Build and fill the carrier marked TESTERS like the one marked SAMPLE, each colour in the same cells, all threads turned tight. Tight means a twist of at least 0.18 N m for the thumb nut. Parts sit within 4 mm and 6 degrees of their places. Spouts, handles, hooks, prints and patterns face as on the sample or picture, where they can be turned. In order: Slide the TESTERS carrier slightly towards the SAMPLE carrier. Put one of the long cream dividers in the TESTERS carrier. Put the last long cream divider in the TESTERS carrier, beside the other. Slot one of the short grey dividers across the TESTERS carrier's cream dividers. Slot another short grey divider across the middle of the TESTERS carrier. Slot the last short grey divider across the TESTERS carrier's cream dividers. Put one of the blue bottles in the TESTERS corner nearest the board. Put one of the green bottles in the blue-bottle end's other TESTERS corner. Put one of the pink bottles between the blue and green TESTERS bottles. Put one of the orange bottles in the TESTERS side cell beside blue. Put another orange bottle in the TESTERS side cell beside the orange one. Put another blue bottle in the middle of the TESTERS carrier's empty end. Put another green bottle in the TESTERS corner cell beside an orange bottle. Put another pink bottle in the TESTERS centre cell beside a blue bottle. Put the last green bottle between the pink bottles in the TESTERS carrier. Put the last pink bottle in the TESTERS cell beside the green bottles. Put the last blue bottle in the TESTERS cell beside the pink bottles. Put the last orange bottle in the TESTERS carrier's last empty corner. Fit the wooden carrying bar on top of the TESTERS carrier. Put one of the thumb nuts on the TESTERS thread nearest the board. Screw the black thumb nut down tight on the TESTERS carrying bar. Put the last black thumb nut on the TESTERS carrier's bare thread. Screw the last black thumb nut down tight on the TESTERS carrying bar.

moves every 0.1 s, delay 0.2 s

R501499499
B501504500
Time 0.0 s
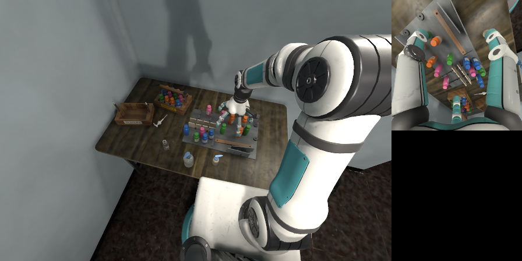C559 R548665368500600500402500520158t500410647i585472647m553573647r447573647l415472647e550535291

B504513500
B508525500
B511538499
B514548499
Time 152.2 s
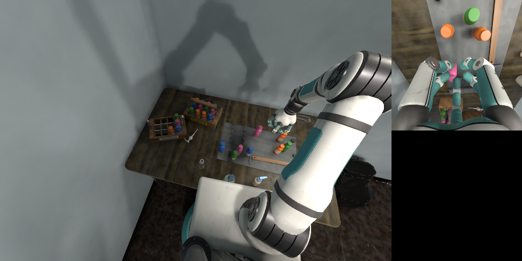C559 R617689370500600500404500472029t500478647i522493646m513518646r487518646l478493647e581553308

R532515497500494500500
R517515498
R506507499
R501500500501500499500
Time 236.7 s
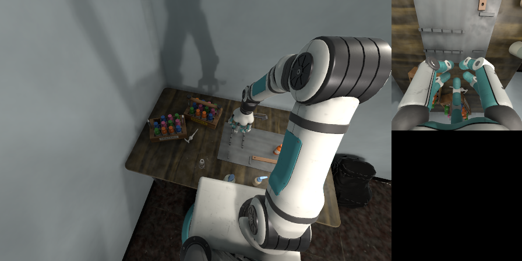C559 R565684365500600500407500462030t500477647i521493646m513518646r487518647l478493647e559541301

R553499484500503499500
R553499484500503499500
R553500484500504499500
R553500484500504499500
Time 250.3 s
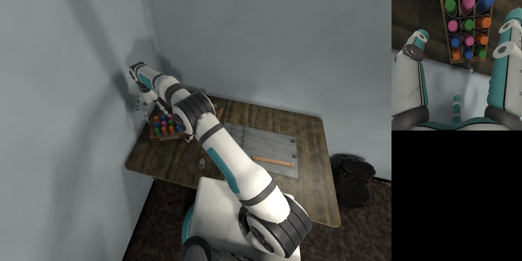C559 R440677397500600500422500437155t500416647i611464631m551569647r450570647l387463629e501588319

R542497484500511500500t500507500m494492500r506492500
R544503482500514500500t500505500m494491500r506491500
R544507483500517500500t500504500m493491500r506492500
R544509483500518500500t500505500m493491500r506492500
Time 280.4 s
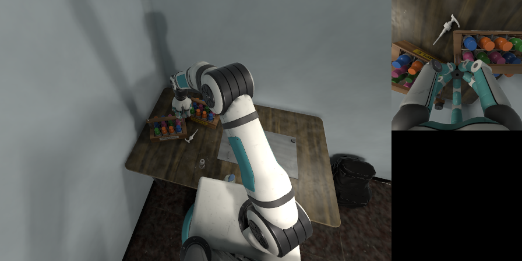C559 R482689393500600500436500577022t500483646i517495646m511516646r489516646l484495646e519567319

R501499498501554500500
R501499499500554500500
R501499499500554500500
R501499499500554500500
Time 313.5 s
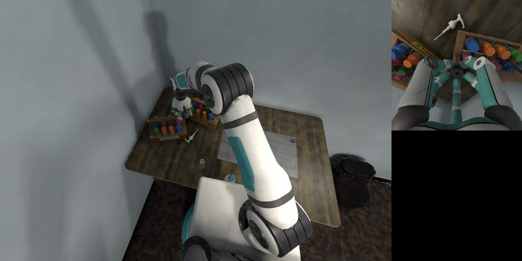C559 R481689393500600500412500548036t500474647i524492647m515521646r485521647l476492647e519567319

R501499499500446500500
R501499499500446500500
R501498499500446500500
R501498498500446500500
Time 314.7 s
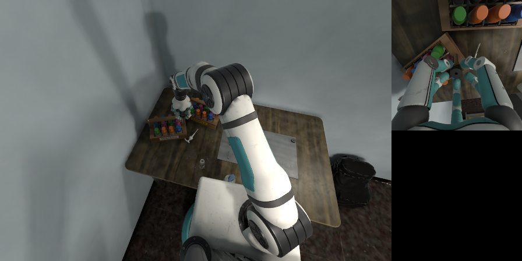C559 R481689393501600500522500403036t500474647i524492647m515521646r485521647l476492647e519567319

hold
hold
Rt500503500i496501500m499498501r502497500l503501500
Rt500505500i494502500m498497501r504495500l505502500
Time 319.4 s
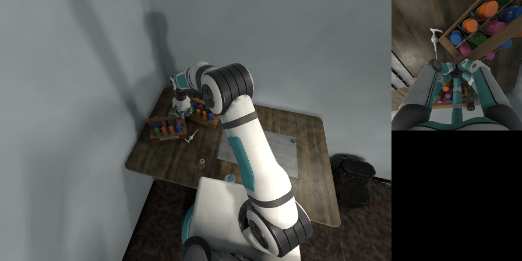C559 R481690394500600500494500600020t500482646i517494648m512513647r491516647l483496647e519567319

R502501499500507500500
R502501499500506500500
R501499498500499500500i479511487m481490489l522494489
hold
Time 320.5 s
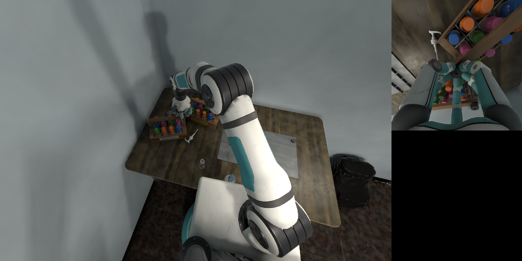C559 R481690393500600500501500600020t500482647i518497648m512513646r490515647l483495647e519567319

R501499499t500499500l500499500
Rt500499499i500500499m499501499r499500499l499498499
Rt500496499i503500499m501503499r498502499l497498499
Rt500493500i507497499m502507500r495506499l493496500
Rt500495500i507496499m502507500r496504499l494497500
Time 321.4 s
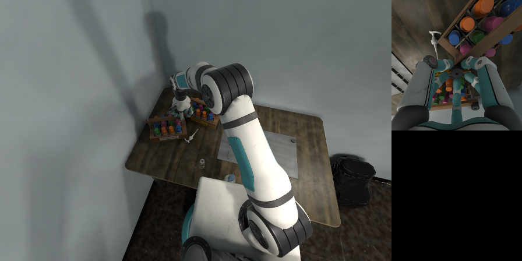C559 R481690394500600500501500600036t500474646i525492647m515521647r485521647l475492647e519567319

hold
R501497499
R501485499
R505472498500499500500
R521470495500497501500
R539478492500494500500
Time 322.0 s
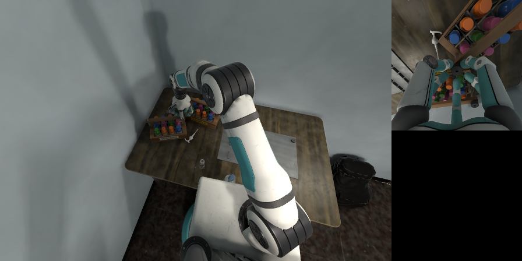C559 R482684393500600500501500600035t500474646i525492647m515520647r485521647l475492647e520564317

R550491492500490500500
R554503492500486500500
R555509491500484500500
R555509491500483500500
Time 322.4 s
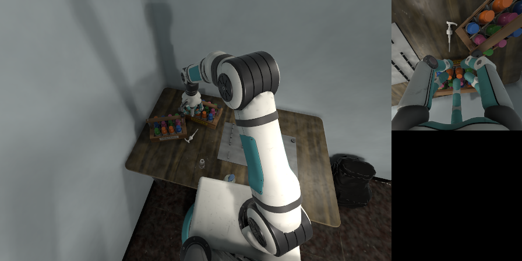C559 R501680391499600500487500599035t500474646i525492647m515520647r485521647l475492647e529555314

R554509491500482499500
R554510491500482499500
R555510490500482500500
R555510491500483500500
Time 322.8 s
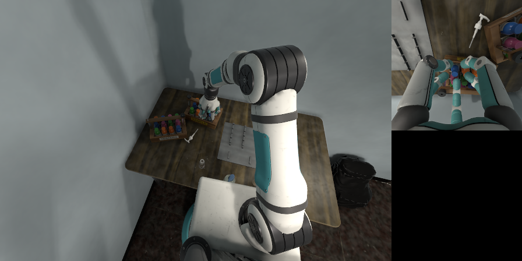C559 R524684387500600500462500592035t500474646i525492647m515520647r485521647l475492647e539552314

R555509491500483499500
R555509491500482499500
R555509491501482500500
R554510491500482500500
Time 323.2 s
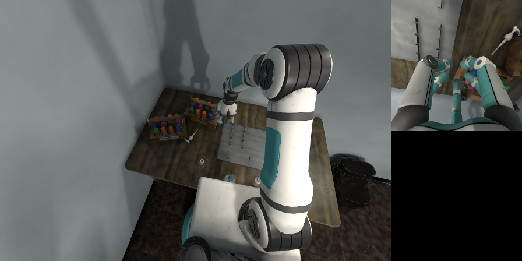C559 R547689384499600500439500579035t500474646i525492647m515520647r485521647l475492647e550551314

R554509491500482499500
R555509491500482499500
R555510491500482499500
R555510491501482500500
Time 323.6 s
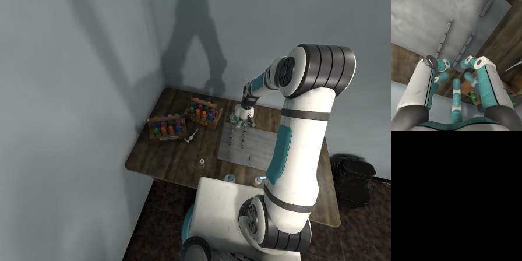C559 R567693381499600500422500563035t500474646i525492647m515520647r485521647l475492647e558552315

R554510491501482500500
R554509491500483499500
R554510491500483499500
R555510491500482499500
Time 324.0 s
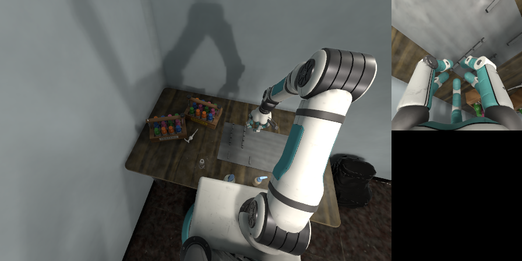C559 R593698377499600500407499538035t500474646i525492647m515520647r485521647l475492647e573556315

R555510491500482500500
R554509491500482500500
R554509491501482499500
R554509491501482499500
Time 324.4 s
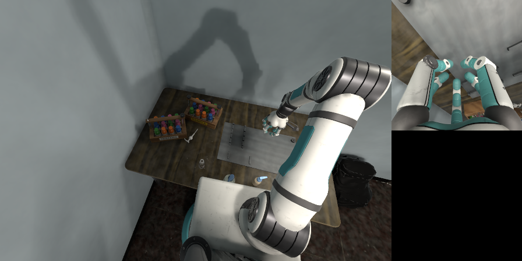C559 R617702373499600500401499512035t500474646i525492647m515520647r485521647l475492647e585562315

R554510491500483499500
R554510492500484499500
R552511492500486499500
R549512492500489499500
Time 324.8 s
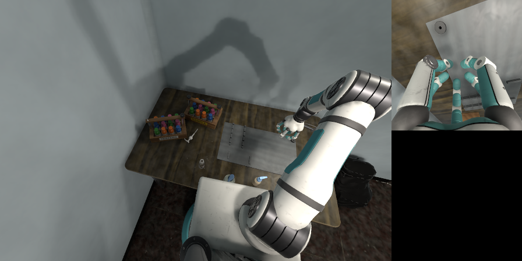C559 R640707370499600500401499487035t500474646i525492647m515520647r485521647l475492647e597570314

R536517493500493500500
R523520496
R510514498501499499500
hold
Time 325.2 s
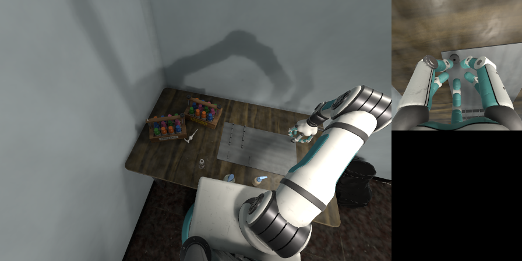C559 R656714367499600500403499475035t500474646i525492647m515520647r485521647l475492647e606581313

hold
hold
hold
hold
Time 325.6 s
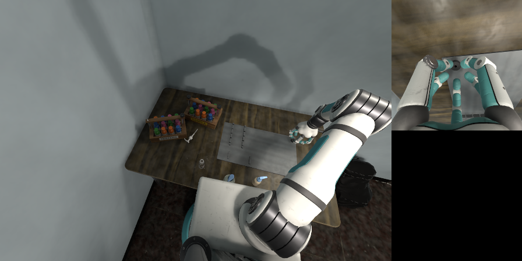C559 R657716367500600500403500475035t500474646i525492647m515520647r485521647l475492647e607582313

hold
R498499500
hold
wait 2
R499509500
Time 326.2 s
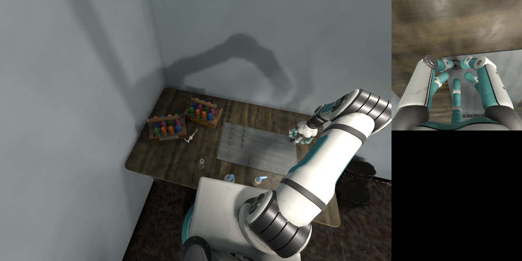C559 R656716367500600500403500475035t500474646i525492647m515520647r485521647l475492647e607582313

R499518502
R499520501
R500516500
R499509499
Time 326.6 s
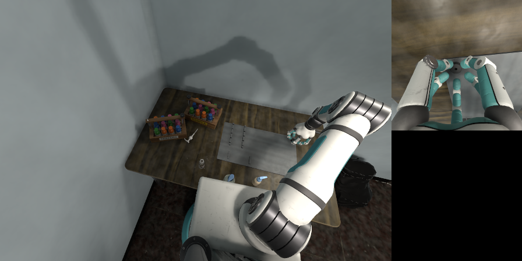C559 R656722368500600500403500475035t500474646i525492647m515520647r485521647l475492647e608587315

R499502499500500500500
hold
hold
Rt500501500i498500500m499499500r501499500l502501500
Rt500504500i495501500m497496500r503496500l505502500
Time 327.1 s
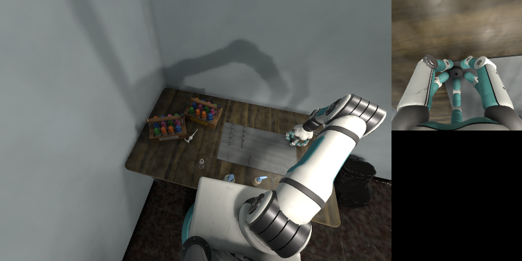C559 R656724368500600500403500475035t500474646i525492647m515520647r485521647l475492647e608589315

Ri495502500
Rt500504500i494502500m497496500r503496500l505502500
Rt500504501i494502500m497496500r503496500l506502500
Rt500504501i494502500m497496500r503496500l506502500
Rt500505500i499500499m497496500r502498500l501500499
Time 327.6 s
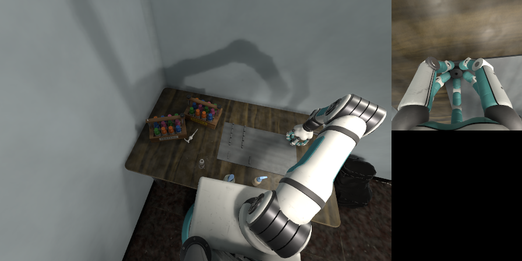C559 R656724368500600500403500475026t500479646i519494647m512517647r488517647l480494647e608589315

Rt500502499i495501498m498498499r502497499l504501498
Rt500507496i489503494m495493495r506492495l511503494
Rt500511493i482505490m491487490r510486490l518505490
R500498500t500514492i479506488m489485489r512483488l521506488
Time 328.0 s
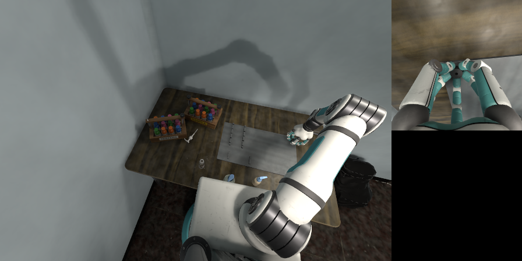C559 R656724368500600500403500475022t500481648i519494648m511515648r489516648l481494648e608589315

R500487500r511484489
R497475499r511485490l520505489
R485466500500498500500
R470465501500497500500l520504489
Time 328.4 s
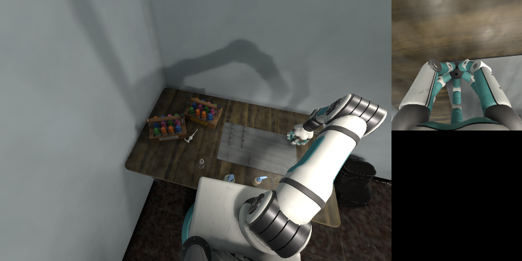C559 R656721368500600500403500475020t500481646i517495647m511513646r490514646l482495647e607585314

R457472503500495500500
R450482503499492500500
R447489503499489500500
R446490503500488500500
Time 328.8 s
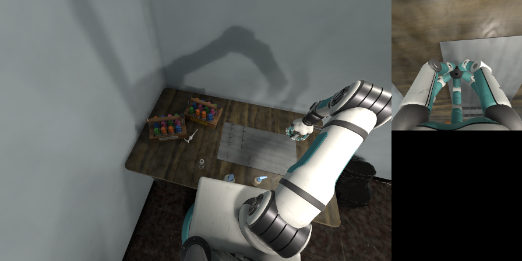C559 R643709369500600500405500469020t500481646i517495647m511513646r490514646l482495647e597571314

R446490503500487501500m488487490
R446490503500486501500
R446491504500486500500
R446491503500486500500
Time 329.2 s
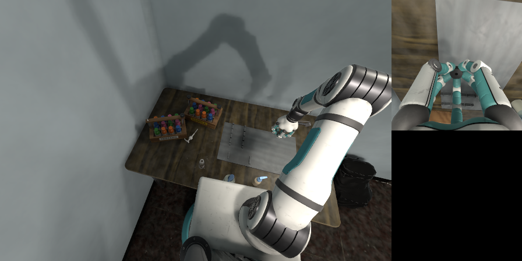C559 R620705371500600500412500452020t500481646i517495647m510513646r490514646l482495647e586562315

R446491503500486501500
R446491503500487501500
R447491503500487501500
R447490503500486501500
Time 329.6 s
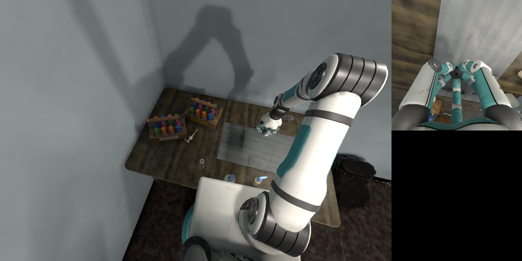C559 R599701372501600500422500437020t500481646i517495647m510513646r490514646l482495647e576557315

R447490504500486501500i480504488m488487490l520503489
R447491503500487500500
R447491503500487500500
R447491503500486501500
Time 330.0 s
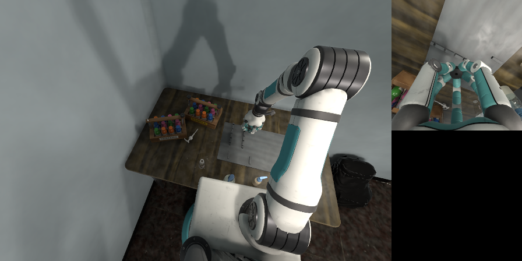C559 R574697375500600500439500421020t500481646i517495647m510513646r489514646l482495647e561552314

R447490503500486501500
R447490503500487501500
R447490503500487501500
R447491503500486501500
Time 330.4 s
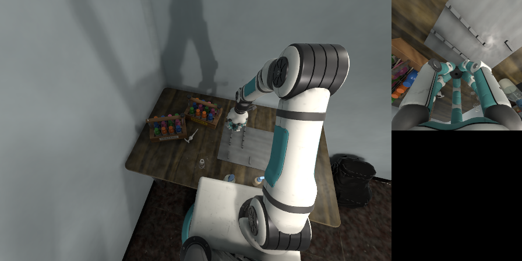C559 R550693376501600500456500410020t500481646i517495647m510513646r489514646l482495647e549550313

R447491503500486501500
R448491503500486501500
R448490503500487501500
R447490503500487500500i480503489
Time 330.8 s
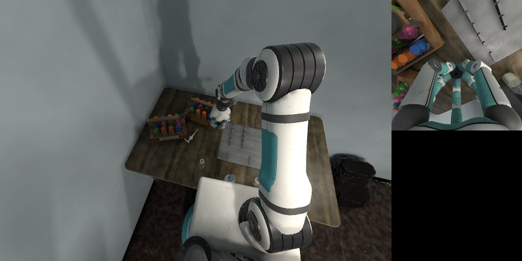C559 R530690378500600500473500404020t500481646i517495647m510513646r489514646l482495647e541550312

R447490503500486500500
R447491503500486501500
R448491503500487501500
R448490503500487501500
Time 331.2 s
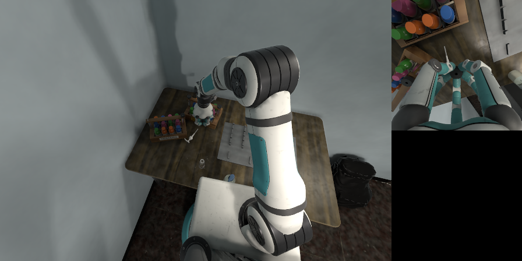C559 R505686380501600500495500400020t500481646i517495647m510513646r489514646l482495647e529553311

R447490503501486501500
R447490503501486501500
R447490503500486501500
R447490503500487500500
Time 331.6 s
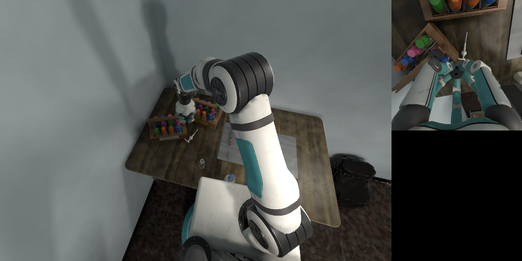C559 R482683382500600500516500401020t500481646i517495647m510513646r489514646l482495647e519557311

R447491503500487500500i480503489m488488491r512486490l521502489
R447491503500487501500
R448491503500487501500
R448493503500489501500
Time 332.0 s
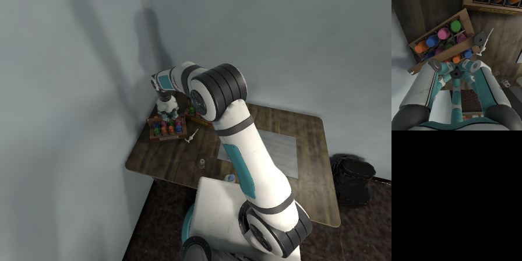C559 R458679384501600500535499406020t500481646i517495647m510513646r489514646l482494647e508566312

R450501503500491501500
R455510502501494501500
R469518501501497500500
R484521500
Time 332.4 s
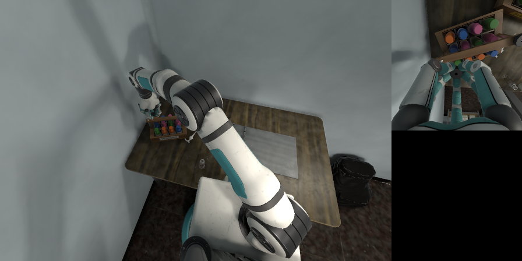C559 R436678385500600499549499413020t500481646i517495647m510513646r489514646l482494647e498581314

R495514499500499501500
R500504499
Ri479502489m489488491l521503489
hold
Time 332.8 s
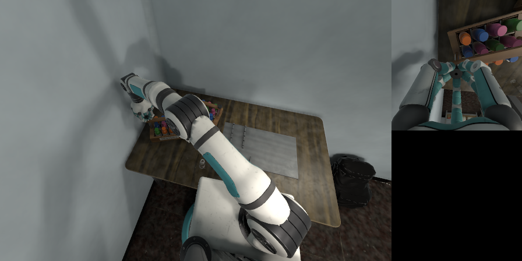C559 R430685386501600500551499414020t500481646i517495647m510513646r489514646l482494647e495588315

hold
hold
hold
R502498498
hold
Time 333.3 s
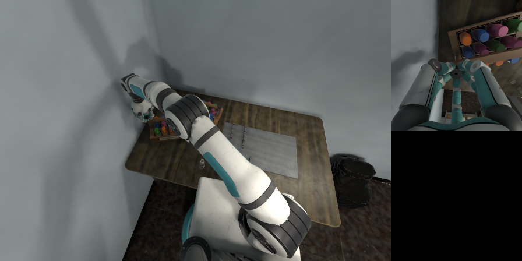C559 R430686386500600500551500414020t500481647i517494647m510513646r490514646l482494647e495588315

R502498499
hold
hold
R502503498
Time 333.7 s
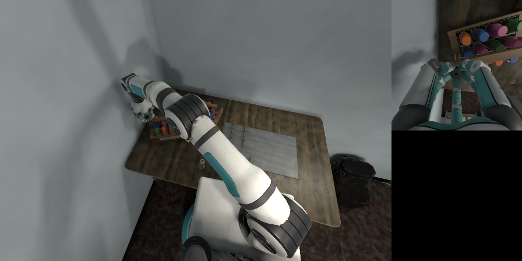C559 R430685386500600500551500414020t500481647i517494647m510513646r490514646l482494647e495588315

R502506497
R502508497
R501506498501504500500
R501504499500522500500
